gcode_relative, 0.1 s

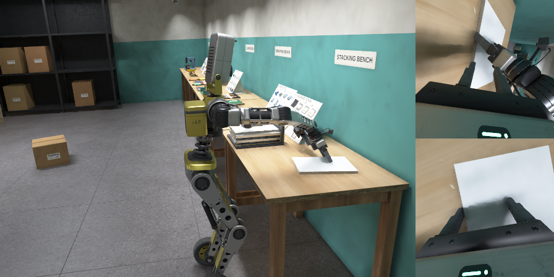R 653 -91 25, 45 -18 -87, -16 -98 12, 94. L 591 22 95, 20 -80 -56, -10 -59 81, 41. Base. Camera -163 -1706 700, 9 95 -30, 99 -10 -4

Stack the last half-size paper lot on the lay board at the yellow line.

T1 G91 G1 X0.0 Y0.2 Z0.5 A1.1 B-0.2 C-0.2 S89.6
T2 G91 G1 X-0.2 Y-0.6 Z-0.2
